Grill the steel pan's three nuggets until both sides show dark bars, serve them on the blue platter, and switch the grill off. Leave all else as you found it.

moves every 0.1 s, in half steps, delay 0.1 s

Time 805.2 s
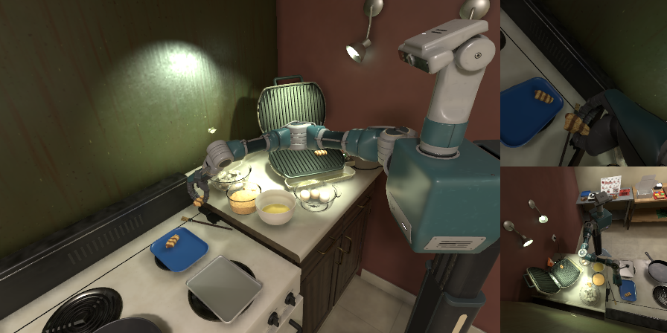C529 R439646445499600501410499543021t515527624i524564626m506563626r490541562l478540556e537601476

R428562438498486500500
R436580445498488500500
R447592455500488500500
R457596463500490502500
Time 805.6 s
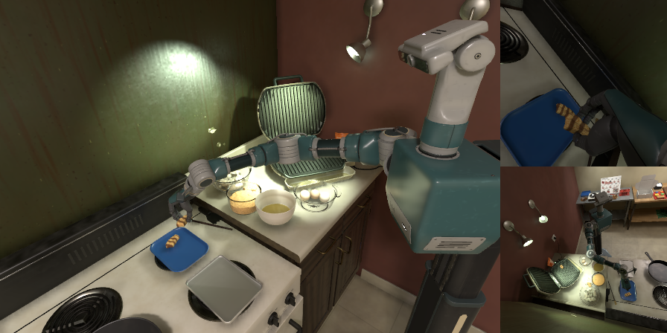C529 R427660435500600500407500536021t515527624i524564626m506563626r490541562l478540556e527607461

R471586474500492502500
R481566482
R492538492
R499516494
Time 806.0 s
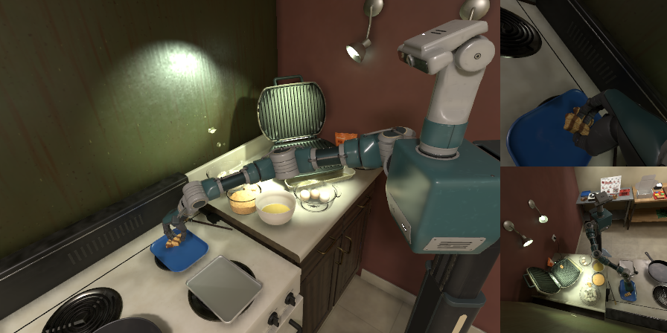C529 R422674431500600500405500532021t515527624i524564626m506563626r490541562l478540556e524613451

hold
hold
hold
hold
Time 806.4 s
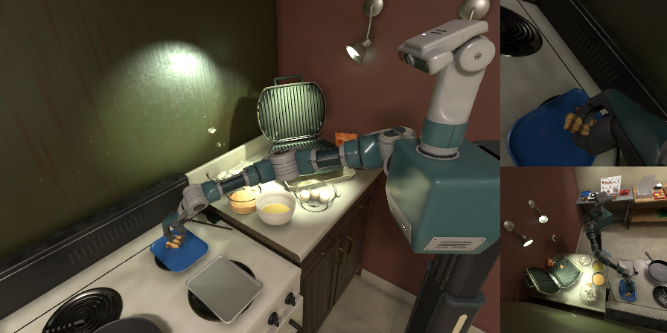C529 R422674431500600500405500532021t515527624i524564626m506563626r490541562l478540556e524614451

hold
R506496499
hold
hold
hold
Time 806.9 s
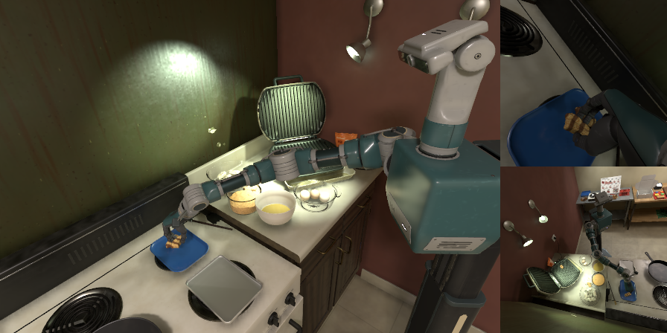C529 R422674431500600500405500532021t515527624i524564626m506563626r490541562l478540556e524613451

R503520497
R503540497500498500500
R504548499e497516480
R502536500
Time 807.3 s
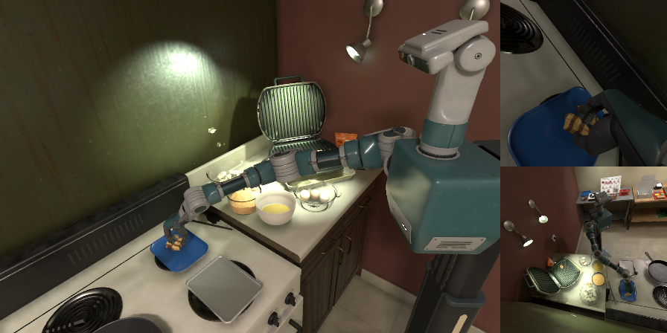C529 R422681431500600500405500531021t515527624i524564626m506563626r490541562l478540556e524616449

R502518500
hold
hold
hold
